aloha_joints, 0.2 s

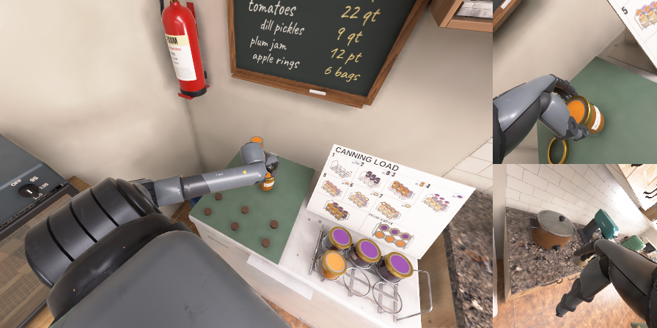R joints 75 134 -76 115 -90 57 -140, 427 -501 443, 2 -1 -100, 82 -57 2, 96, tips 17 -13 122, 29 106 123, 6 107 125, -18 107 121. L joints 5 47 -28 104 18 -56 43, 556 307 106, 0 1 -100, -100 -6 0, 64, tips 18 -7 123, 27 -87 124, 6 -88 124, -14 -43 56. Torso joints 838. Base. Camera 107 49 741, 51 43 -75, 65 -76 0
[0.088, 0.819, -0.486, 1.816, 0.322, -0.972, 0.748, 0.67, 0.018, -0.007, 0.123, 0.027, -0.087, 0.124, 0.006, -0.088, 0.124, -0.014, -0.043, 0.056, 1.310, 2.343, -1.330, 2.005, -1.574, 0.994, -2.437, 1.00, 0.017, -0.013, 0.122, 0.029, 0.106, 0.123, 0.006, 0.107, 0.125, -0.018, 0.107, 0.121, 0.838, 0.000, 0.000, 0.000]

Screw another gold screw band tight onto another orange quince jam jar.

[0.144, 0.993, -0.556, 1.789, 0.728, -0.756, 0.316, 0.52, 0.019, -0.041, 0.117, 0.026, -0.069, 0.124, 0.005, -0.070, 0.121, -0.014, -0.043, 0.056, 1.309, 2.335, -1.324, 2.002, -1.578, 1.000, -2.431, 1.00, 0.017, -0.013, 0.122, 0.029, 0.106, 0.124, 0.006, 0.107, 0.125, -0.018, 0.107, 0.121, 0.838, 0.000, 0.000, 0.000]
